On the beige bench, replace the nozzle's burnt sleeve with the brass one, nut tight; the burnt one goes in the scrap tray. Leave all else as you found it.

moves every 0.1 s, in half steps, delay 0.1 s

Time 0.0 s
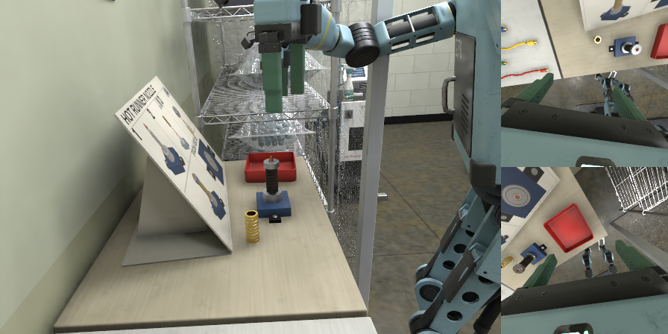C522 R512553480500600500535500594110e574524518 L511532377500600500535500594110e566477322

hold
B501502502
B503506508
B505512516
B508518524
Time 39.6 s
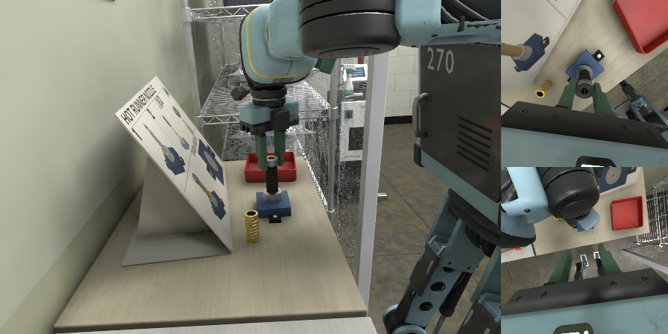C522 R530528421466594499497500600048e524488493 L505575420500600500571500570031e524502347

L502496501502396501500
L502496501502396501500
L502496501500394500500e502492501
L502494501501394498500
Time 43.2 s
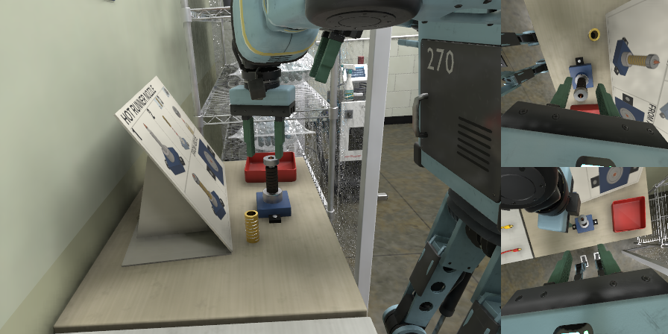C522 R528532420466594499497500600048e525487494 L503565413500600500408500539046e525495340

L512502535500536500500
L511508528500536500500
L508518521500536500500e499506521
L505530515500536500500
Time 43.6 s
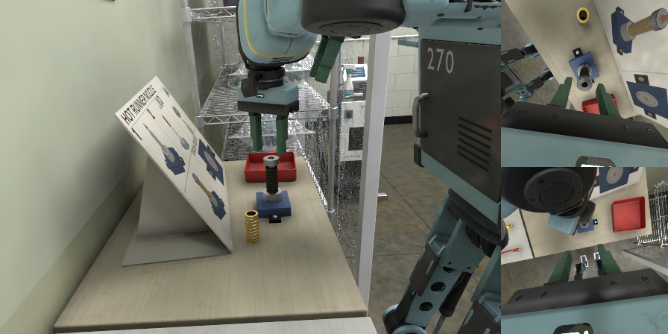C522 R528532421466594499497500600048e525487494 L505567419500600500422500563046e524497346

L501536505500534500500
L500534500500526500500
L500524500502518501500
L500512500
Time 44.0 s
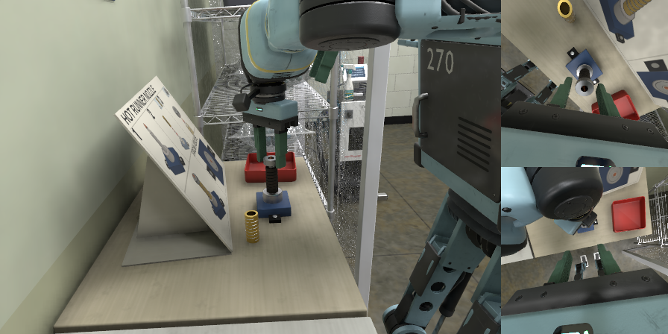C522 R528532420466594499497500600048e525487494 L506574420500600500437500577046e524501347

L500502500500502500500
L500500500
L500500500500500500460
L500500500500500500460
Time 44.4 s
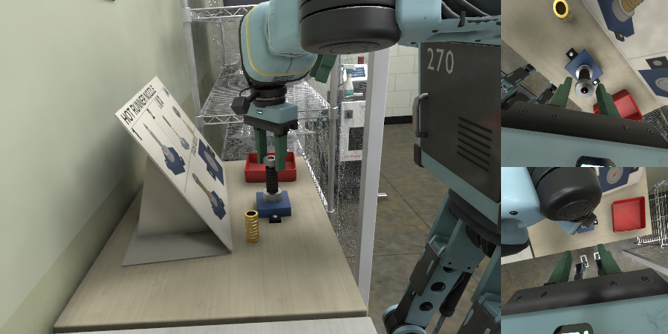C522 R528532421466594499497500600048e525487494 L506574420500600500438500578044e524501347

L500500500500500500460
L500500500500500500468
hold
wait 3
L500498500500456500500
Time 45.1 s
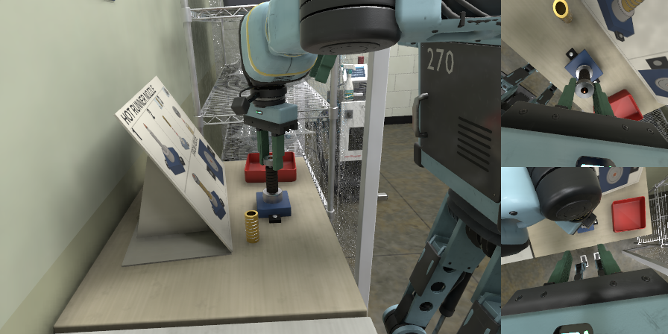C522 R528532420466594499497500600048e525487494 L506575420500600500438500578031e524501347

L500498500500412500500e501492503
L500498500500394500500
L500496500500400500500
L500492500502434501500
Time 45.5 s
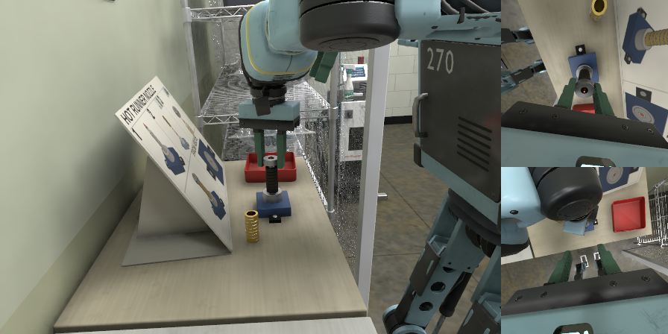C522 R528532421466594499497500600048e525487494 L506574420501600499402501520032e524500348

L500490500
L500490500500496500500
hold
hold
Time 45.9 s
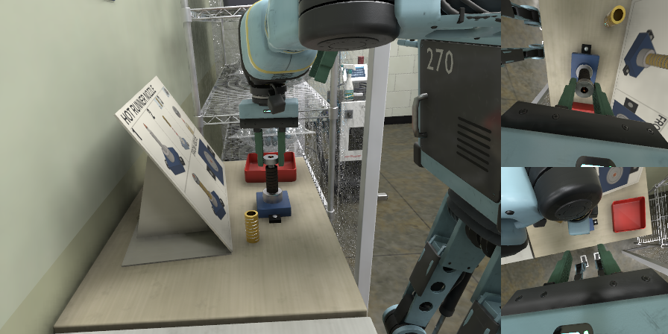C522 R528532420466594499497500600048e525487494 L505573420500600500400500509030e524499347

hold
hold
hold
L500492500
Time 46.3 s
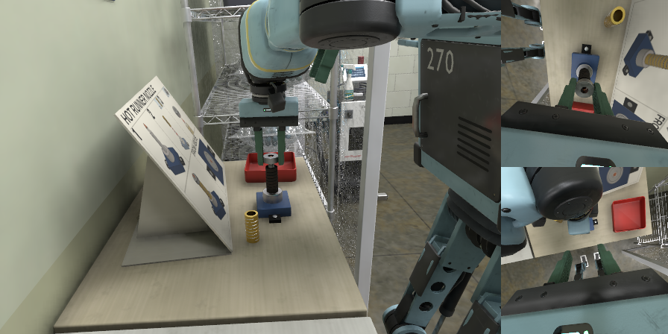C522 R528532421466594499497500600048e525487494 L505573420500600500400500510030e524500347

L500482500
L500472500
L499470495e501476494
L490472473
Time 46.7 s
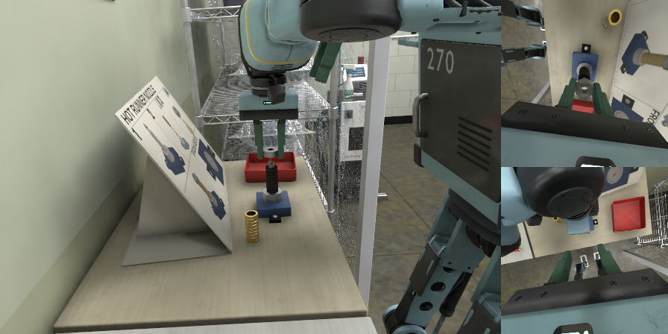C522 R528532421466594499497500600048e525487494 L505567419500600500400500510030e524496346

L481480447
L473488424
R498502499 L468494409
R491514499 L465498402
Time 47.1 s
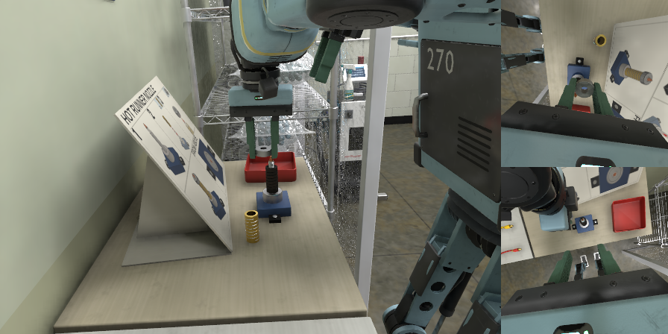C522 R528532420466594499497500600048e525487495 L499565401500600500400500510030e525495333

R484532500 L465498402e516494426
R471556499 L466498405e519492430
R462576498 L466496405e521496433
R456586499 L466500405e522502436
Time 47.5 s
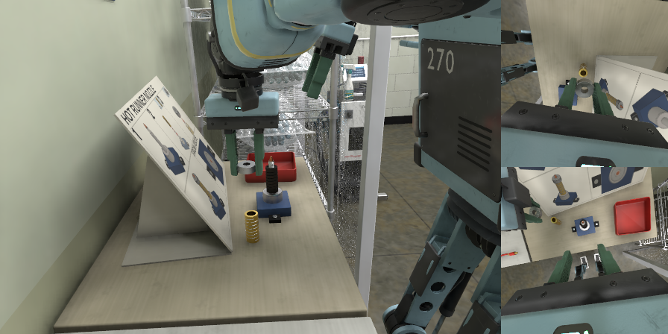C522 R522544420466594499497500600048e524495496 L493565383500600500400500510030e529494317

R454584498 L466496409e522500443
R455586497 L475498429
R457582498 L484498453
R468564499 L491498476
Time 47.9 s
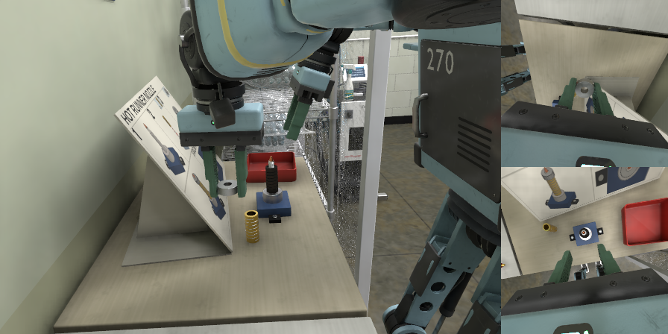C522 R512564420466594500497499600048e524506497 L487564367500600500400500510030e533494307

R478542501
R488520500
hold
hold
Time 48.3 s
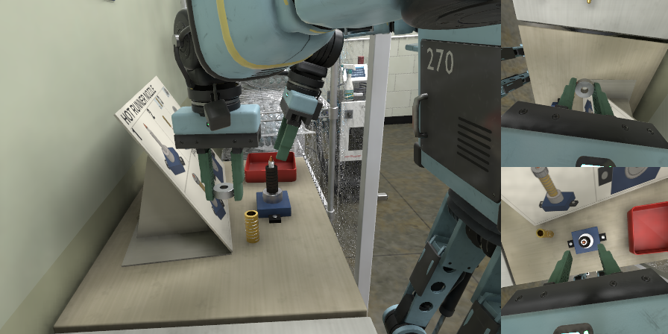C522 R510568420466594499497500600048e524509497 L487564366500600500400500510030e534495307

hold
hold
R496516500
R488534500e502512501
R480558502e503524499
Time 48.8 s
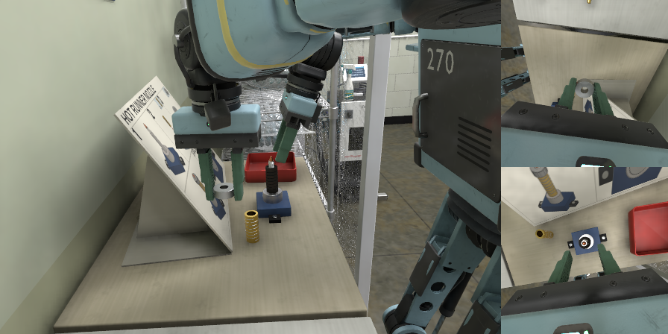C522 R508572420466594499497500600048e524511497 L487564366500600500400500510030e534495307

R474570501e504534498
R480562502e504532498
R486538501
R494516499
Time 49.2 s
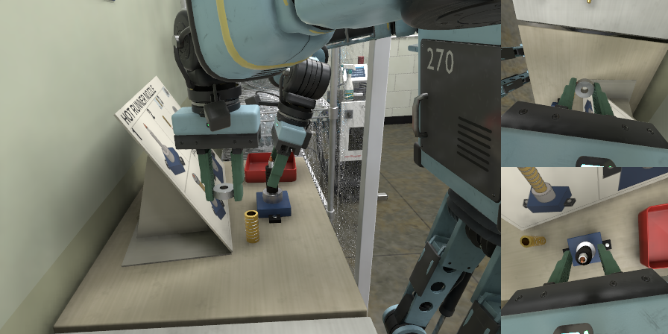C522 R504584420466594499497500600048e525517496 L487564366500600500400500510030e534494307

hold
R500500500
R499500502500500500460
R499500502500500500460
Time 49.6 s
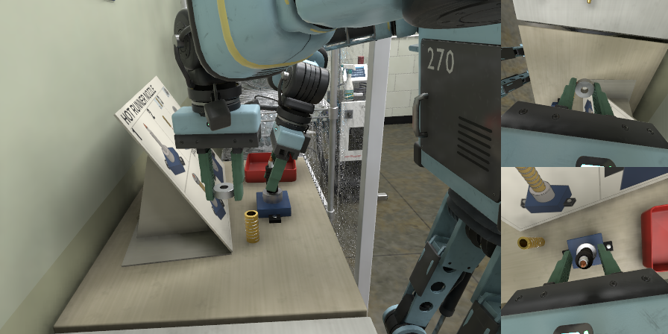C522 R504585420466594499497500600048e525517496 L487564366500600500400500510030e534494307

R500500500500500500460
R501500498500500500467
hold
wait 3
R500480500
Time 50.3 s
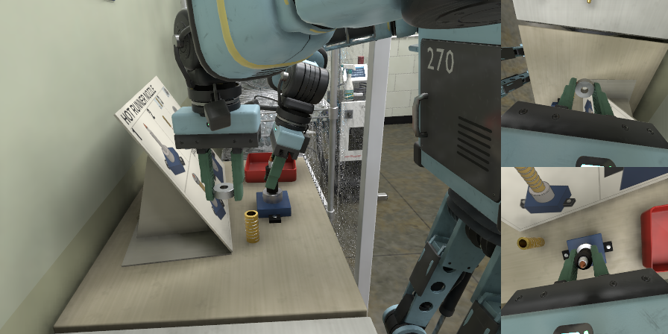C522 R504585420466594499497500600025e525517496 L487564366500600500400500510030e534494307

R500458500
R500438500
R503430499
R502426501e497456505
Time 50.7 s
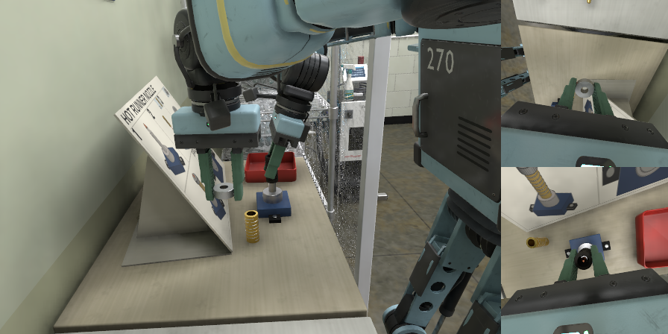C522 R504573420466594499497500600025e524512497 L487564366500600500400500510030e534494307

R501432505500502500500e499458509
R502462536500506500500e511476532
R501496568500510500500e524496561
R503522593500514500500e536510580
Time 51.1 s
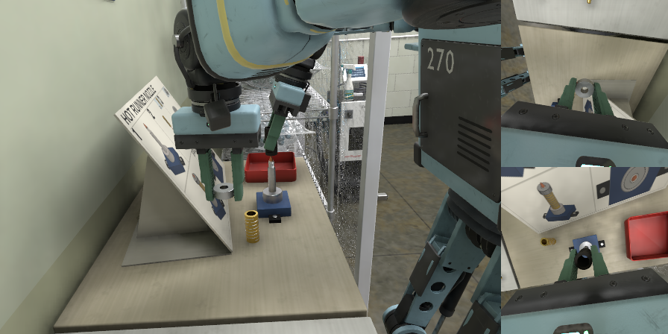C522 R504564425466594500500500600025e527506504 L487564366500600500400500510030e534494307

R502536602500516500500e545516585
R503540604500516500500e552516585
R503540604500518500500e558514582
R503540604500518500500e564512576
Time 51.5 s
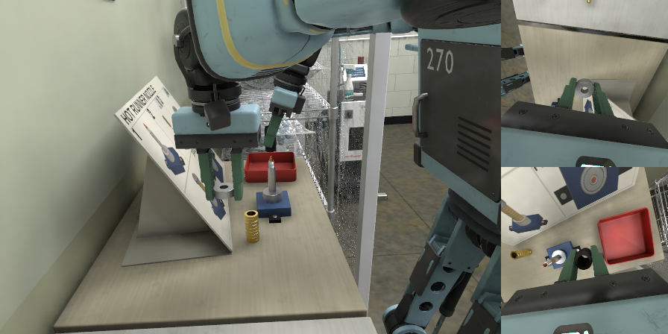C522 R505572447466594504512500599025e538510522 L487564366500600500400500510030e534495307

R502538602500516500500e565510567
R503532581500512500500
R502520555500508500500
R501508526
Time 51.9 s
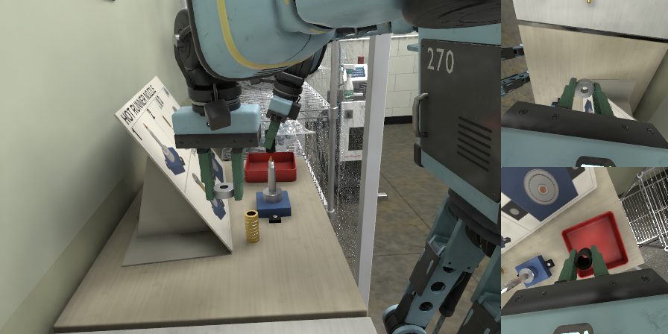C522 R505579467467594507522501597025e549512534 L487564367500600500400500510030e534495307

hold
hold
hold
hold
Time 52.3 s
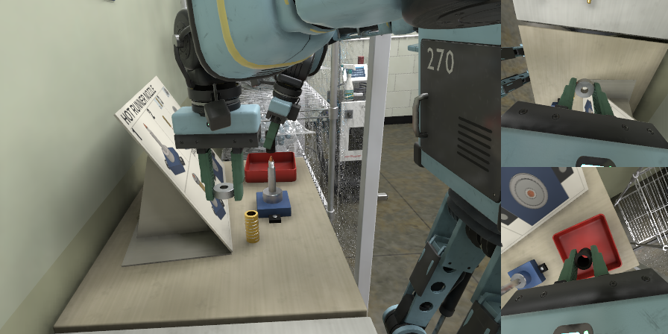C522 R505580468467594508523500597025e550512535 L487564366500600500400500510030e534494307

R499516502
R499536502
R499554502
R499560502
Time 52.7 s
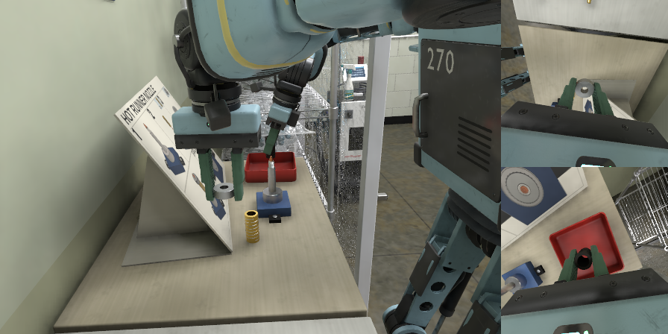C522 R505587469467594508523500597025e550515534 L487564366500600500400500510030e534494307

R500548500
R500528500500500500523e494508494
R500512500e495498497
hold
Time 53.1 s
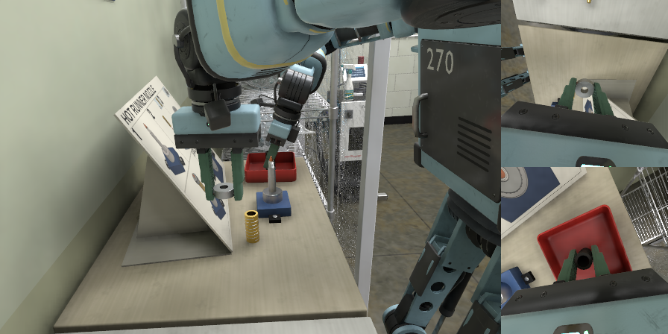C522 R505594469467594508523500597041e549518533 L487564366500600500400500510030e533495307

hold
hold
hold
R507482500
R514458497
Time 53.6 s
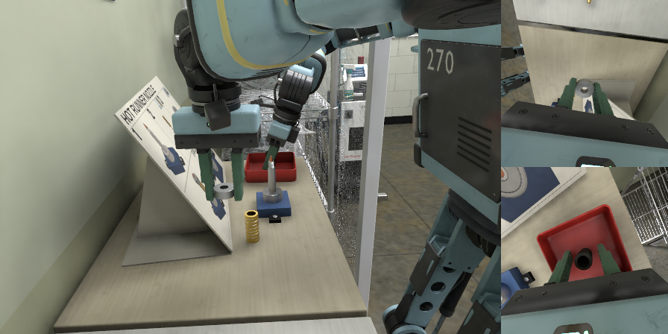C522 R505594469467594508523500597048e549517533 L487564366500600500400500510030e534495307

R521432489
R525418478500500500508
R521426450500498500500
R512446418500494500500e441480446
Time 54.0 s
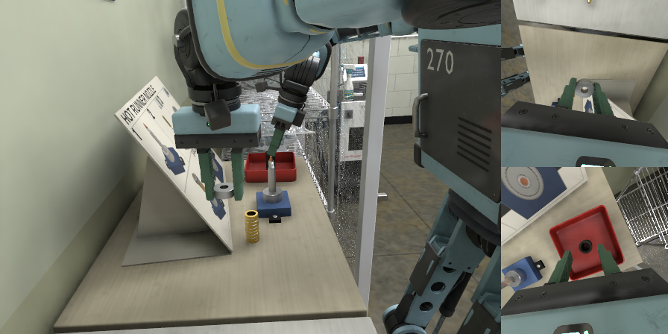C522 R509579465466594507523501597056e548512533 L487564367500600500400500510030e534494307

R506460401501492498500e426484425
R503466397501492498500e429488416
R505468398500492500500e435492410
R505466398500492500500e443490408
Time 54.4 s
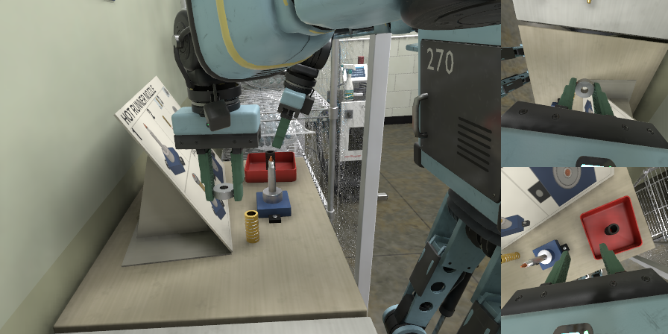C522 R511570444467594506517500599056e532509515 L487564366500600500400500510030e534494307

R505468398500492500500e450490405
R502470396500492500500e458486403
R497482396500492500500e464492401
R490494396500490500500e471498404
